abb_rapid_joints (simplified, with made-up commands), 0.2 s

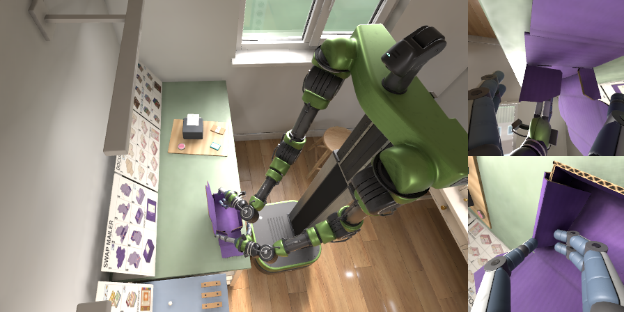R joints -45 9 60 -72 -99 -59, 472 -92 63, 37 -47 -80, -31 75 -58, 26, tips 0 -22 145, 12 21 146, -12 21 147. L joints 6 -14 80 -96 37 -40, 425 79 46, 16 -80 -58, 99 13 10, 126, tips 0 103 127, 12 -72 147, -12 -72 146. Torso joints 776. Base. Camera 591 453 1387, -15 -51 -85, -98 18 6
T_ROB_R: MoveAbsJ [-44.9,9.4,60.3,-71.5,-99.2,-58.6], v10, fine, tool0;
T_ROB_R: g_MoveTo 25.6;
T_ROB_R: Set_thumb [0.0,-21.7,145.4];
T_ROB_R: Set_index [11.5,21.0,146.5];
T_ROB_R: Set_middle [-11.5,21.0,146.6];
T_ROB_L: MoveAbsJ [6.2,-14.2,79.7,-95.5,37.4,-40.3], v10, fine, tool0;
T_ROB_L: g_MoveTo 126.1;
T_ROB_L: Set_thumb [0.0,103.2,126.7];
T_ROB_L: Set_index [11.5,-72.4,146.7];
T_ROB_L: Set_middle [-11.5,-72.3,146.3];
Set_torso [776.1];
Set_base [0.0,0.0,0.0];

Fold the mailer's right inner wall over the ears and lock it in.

T_ROB_R: MoveAbsJ [-44.5,9.4,59.8,-70.9,-98.4,-58.7], v20, fine, tool0;
T_ROB_R: g_MoveTo 10.8;
T_ROB_R: Set_thumb [0.0,-15.2,144.4];
T_ROB_R: Set_index [11.5,21.5,146.9];
T_ROB_R: Set_middle [-11.5,20.8,146.7];
T_ROB_L: MoveAbsJ [4.5,-9.9,75.8,-101.0,39.8,-34.8], v150, fine, tool0;
T_ROB_L: Set_thumb [0.0,103.9,126.1];
T_ROB_L: Set_index [11.5,-72.1,146.6];
